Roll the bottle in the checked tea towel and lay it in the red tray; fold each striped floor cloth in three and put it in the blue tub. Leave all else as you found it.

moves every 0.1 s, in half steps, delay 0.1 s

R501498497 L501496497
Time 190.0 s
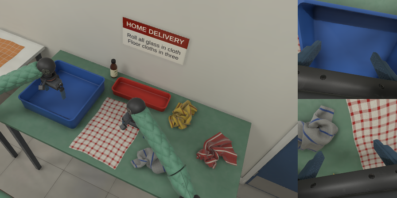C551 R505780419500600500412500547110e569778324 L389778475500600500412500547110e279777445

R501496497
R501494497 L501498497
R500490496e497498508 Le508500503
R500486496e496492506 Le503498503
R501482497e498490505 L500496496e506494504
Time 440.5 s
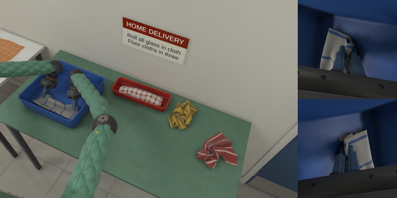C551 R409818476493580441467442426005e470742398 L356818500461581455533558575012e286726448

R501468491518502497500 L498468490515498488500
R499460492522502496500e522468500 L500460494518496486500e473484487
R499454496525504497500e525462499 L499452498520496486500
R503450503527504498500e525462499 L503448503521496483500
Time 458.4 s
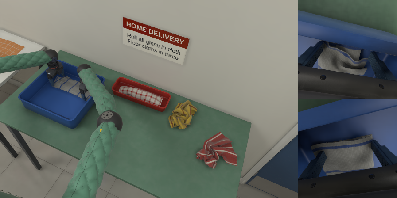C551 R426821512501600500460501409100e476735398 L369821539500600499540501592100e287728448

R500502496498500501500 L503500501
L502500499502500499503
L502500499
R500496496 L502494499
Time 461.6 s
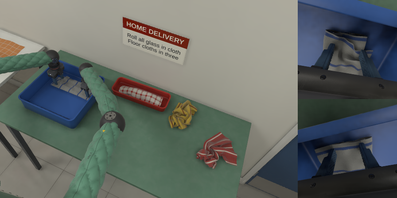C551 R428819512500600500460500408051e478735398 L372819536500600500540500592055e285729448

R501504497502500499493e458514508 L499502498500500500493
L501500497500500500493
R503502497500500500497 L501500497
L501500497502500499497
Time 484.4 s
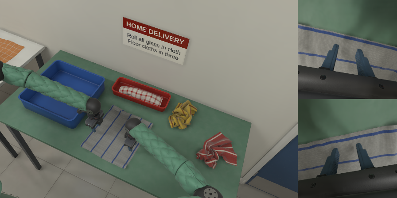C551 R503815414500600500455500411038e573727314 L448815442500600501545499589039e328721459

R497526497 L496528495
R497520499 L497520497
R497514497 L497516497
R497510497 L497512499
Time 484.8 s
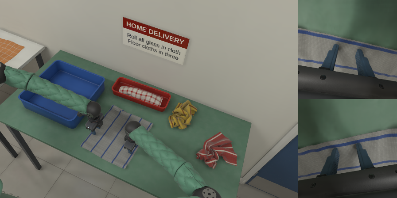C551 R503822414500600500455500411038e572731314 L448821442500600500545500589039e329725459

R497506499 L499506498
L499506498
hold
hold
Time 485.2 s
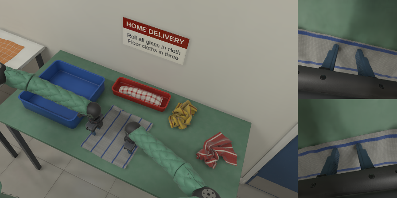C551 R503822414500600500455500411038e572732314 L448822442500600500545500589039e329726459

R497504499500500500496 L498506501500500500496
hold
L498504501499500498496
hold
hold
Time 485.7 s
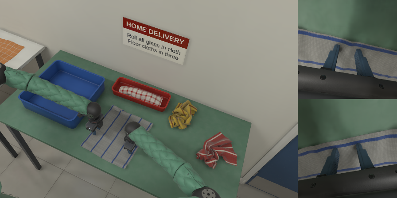C551 R503822414500600500455500411038e572732315 L448822442500600500545500589035e329726459

hold
hold
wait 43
R499504498500500500493 L497506499500500500493
hold
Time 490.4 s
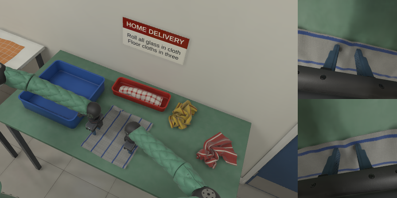C551 R503822414500600500455500411034e572732315 L448822442500600500545500589035e329726459

hold
hold
R497504499500500500495 L497506499500500500495
hold
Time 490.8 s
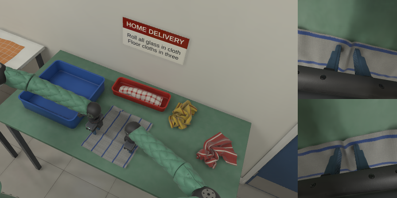C551 R503822414500600500455500411023e572732315 L448822442500600500545500589023e329726459

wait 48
R497504499500500500493 L497504499499500498493
hold
hold
hold
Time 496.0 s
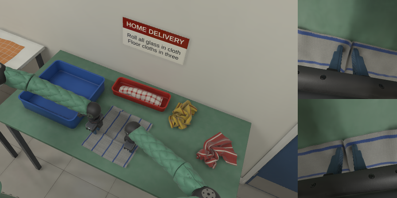C551 R503822414501600500455500411016e572732315 L448822442500600500545500589016e329726459

R499504498500500500494 L497506499500500500494
hold
hold
hold
R497504499500500500497 L497506499500500500497
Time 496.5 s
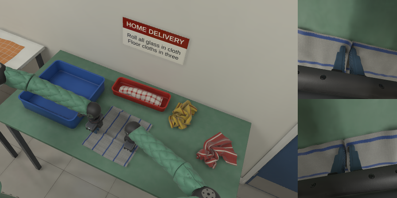C551 R503822414501600500455500411010e572732315 L448822442500600500545500589010e329726459

hold
hold
hold
R497504499500500500497 L497506499500498500497
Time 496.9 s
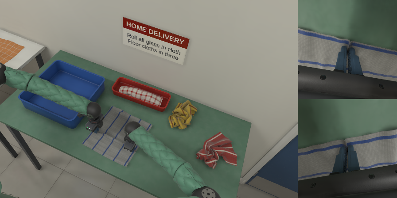C551 R503822414501600500455500411005e572732315 L448822442500600500545500589006e329726459

hold
hold
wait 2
R499504496500500500504 L497504499499500498504
hold
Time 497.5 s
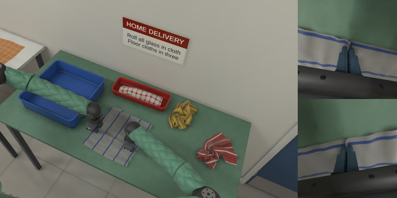C551 R503822414501600500455500411002e572732315 L448822442500600501545500589003e330726459

hold
R497504499
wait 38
R497500499 L497502499
R497496499 L498496501
R500484500 L499484503e509492501
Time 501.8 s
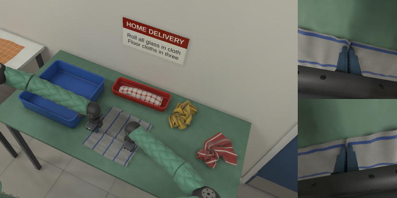C551 R503822414501600500455500411002e572732315 L448822442500600500545500589003e329726459

R501470504 L500470504500500500500
R500458506e496482512 L502458506
R501452508e499478509 L503452507
R504448511e496482512 L504448509
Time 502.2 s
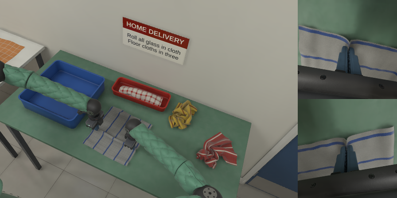C551 R503816415501600500455500411002e572729315 L449816443500600500545500589003e329723459

R505446513e496484512 L504448511
R507442519e495480515 L509440518
R508440520e494480517 L510440520
R511434523e494476517 L511436523
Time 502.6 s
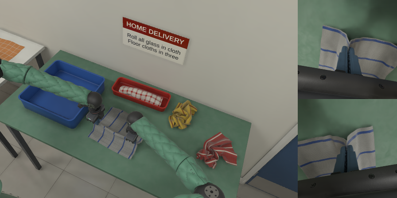C551 R505804419500600500455500411002e573724315 L450804447500600500545500589003e328717459

R511432523e494478517 L510434524
R510426524e492474518 L511424523e511484500
R508428520e492476518 L509428522e513476499
R508424520e492476518 L508426520e514468499
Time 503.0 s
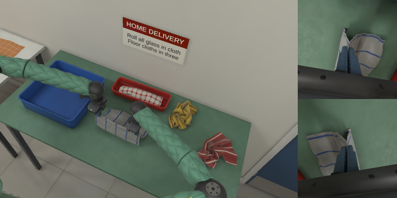C551 R508790424500600500455500411002e572717316 L453790452500600500545500589003e329711458

R507420519e493472516 L507422517
R504420516e490472519 L505420513
R503418514e491474516 L504418516
R503414514e491474516 L504414516
